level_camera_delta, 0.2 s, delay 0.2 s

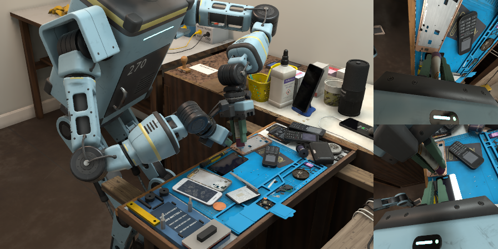R 124 711 1213, 52 68 51, 70 0 -72, 11. L 172 718 1245, 13 93 -35, 65 -35 -67, 22. Base. Camera 1535, 0 47 88, 100 0 0

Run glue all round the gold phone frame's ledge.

R500500500500500500497 L493500508500500500498
